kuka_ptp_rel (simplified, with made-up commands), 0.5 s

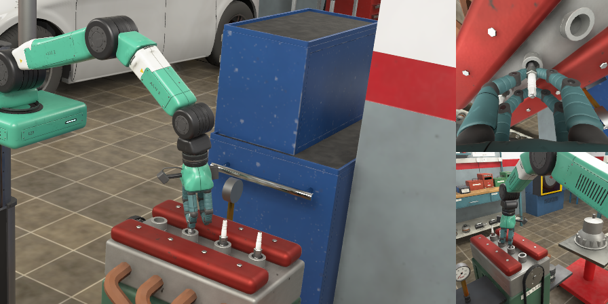R joints 6 61 64 7 51 -147, 706 -39 982, 9 9 -99, -73 68 0, 8, tips 18 -12 145, 18 12 146, -18 4 145, -18 -4 145. Torso joints 924. Camera 1584 -1434 1754, -47 81 -34, 84 53 9

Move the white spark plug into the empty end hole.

PTP_REL {A1 0.01, A2 0.00, A3 -0.43, A4 -0.08, A5 1.04, A6 -3.39}
GRIP(0.0)
SET_thumb({thumb_x -0.8, thumb_y -1.3, thumb_z 0.3})
SET_index({index_x 1.0, index_y -1.1, index_z -1.7})
